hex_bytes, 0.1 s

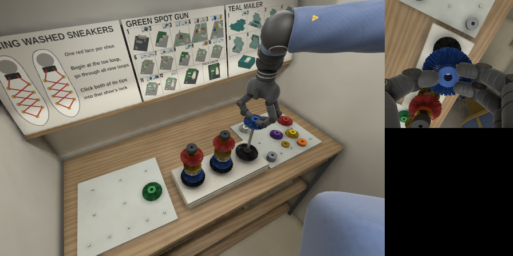R 229 476 547, 2 100 -1, 75 -2 -66, 22, tips 0 -26 158, 15 19 161, -15 18 160. Base. Camera 1542, -2 68 73, 100 2 0

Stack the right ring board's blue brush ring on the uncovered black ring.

8027FF848800800800F38800800800800800800800800800800800800
